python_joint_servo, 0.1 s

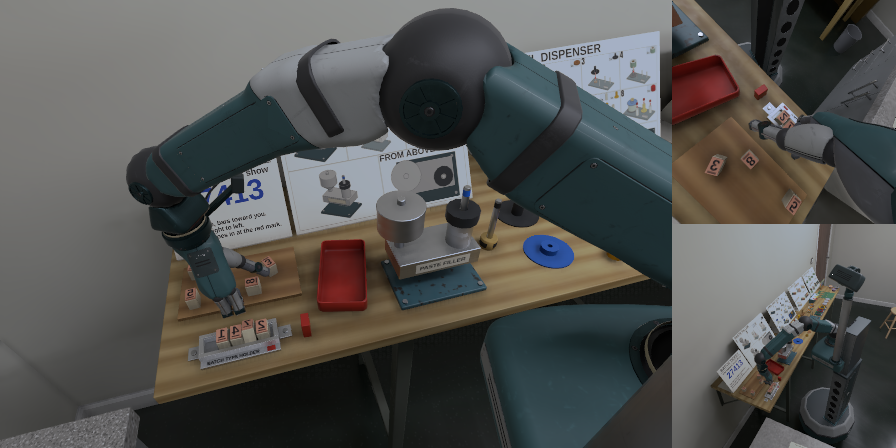R joints -74 53 66 65 -126, 267 580 87, 55 15 -82, -76 -31 -57, 0, tips 77 56 105, 23 74 100, 5 64 101. Torso joints 684. Camera -148 335 576, 75 10 -66, 6 -100 -7
arm.servo_j([-1.287, 0.929, 1.145, 1.137, -2.199])
arm.gripper.move(0.000)
arm.move_thumb(0.077, 0.056, 0.105)
arm.move_index(0.023, 0.074, 0.100)
arm.move_middle(0.005, 0.064, 0.101)
torso.move(0.684)

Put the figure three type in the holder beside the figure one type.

arm.servo_j([-1.184, 0.883, 1.260, 1.025, -2.543])
arm.move_thumb(0.067, 0.093, 0.081)
arm.move_index(0.023, 0.070, 0.099)
arm.move_middle(0.005, 0.072, 0.105)
